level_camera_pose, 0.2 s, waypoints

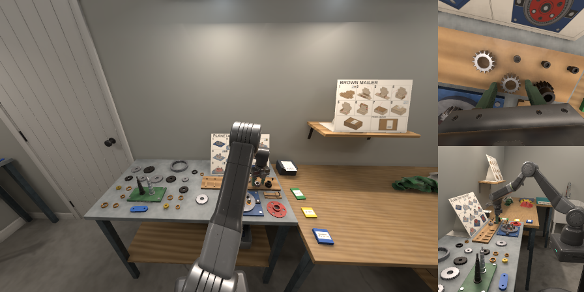R 249 665 706, 0 100 0, 97 0 25, 57. Base. Camera 1553, 0 49 87, 100 0 0
R562666427500600500597500525057 B500500500

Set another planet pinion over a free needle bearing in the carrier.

R562666427500600500597500525032
